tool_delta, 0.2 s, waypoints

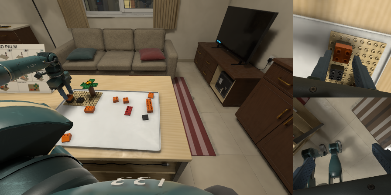R 425 218 83, 0 100 0, 86 0 -51, 110. L -450 432 522, 0 100 0, 9 0 100, 40. Base. Head 31 41. Camera 492, 0 66 75, 100 0 0

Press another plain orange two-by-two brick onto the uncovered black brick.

R500500500 L467504457500500496500 B500500500 E499500
